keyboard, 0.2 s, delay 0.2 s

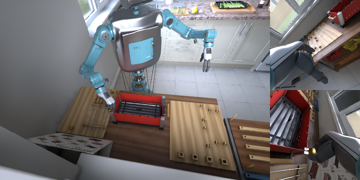R -222 737 469, -17 96 -20, 76 0 -65, 12, tips 15 28 124, 15 64 125, 7 45 63. L 471 704 809, 0 100 0, 7 0 100, 96, tips 15 13 123, 21 -104 125, 4 -106 125. Base. Camera 921, -6 76 64, 100 8 0

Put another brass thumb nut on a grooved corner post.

R> x12
